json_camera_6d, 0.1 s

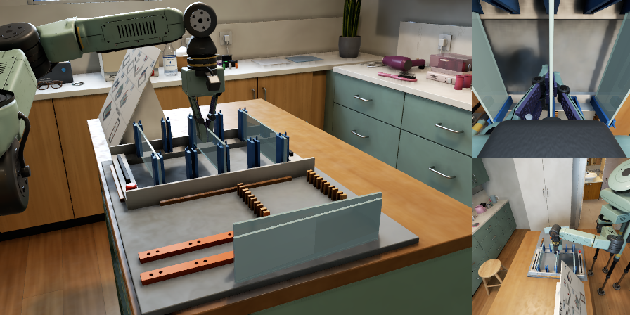R -69 -57 976, 3 93 37, 93 -15 33, 4. Base. Camera 405, -3 -93 -37
{"arm": {"position": [-0.069, -0.057, 0.976], "rotation": [-0.362, -0.332, 0.871, 0.932, -0.154, 0.329], "gripper": 0.004}, "base": [0.000, 0.000, 0.000]}

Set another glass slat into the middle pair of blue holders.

{"arm": {"position": [-0.069, -0.050, 0.979], "rotation": [-0.361, -0.333, 0.871, 0.932, -0.155, 0.327], "gripper": 0.000}, "base": [0.000, 0.000, 0.000]}
